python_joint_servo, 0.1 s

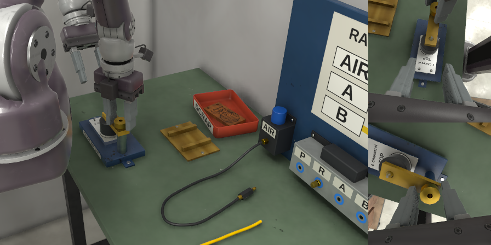R joints -53 33 48 77 -1 22 -165, 293 117 880, 0 -1 -100, 62 -79 1, 40. L joints 46 43 21 116 49 38 0, 280 269 923, 4 -62 -79, -100 -8 0, 45. Torso joints 795. Base. Camera 44 -676 1424, 38 74 -55, 90 -44 3
right.servo_j([-0.922, 0.576, 0.841, 1.336, -0.013, 0.391, -2.873])
right.gripper.move(0.040)
left.servo_j([0.801, 0.753, 0.372, 2.023, 0.848, 0.659, -0.002])
left.gripper.move(0.045)
torso.move(0.795)
base.move(0.000, 0.000, 0.000)

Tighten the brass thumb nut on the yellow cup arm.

right.servo_j([-0.918, 0.575, 0.841, 1.336, -0.001, 0.390, -2.886])
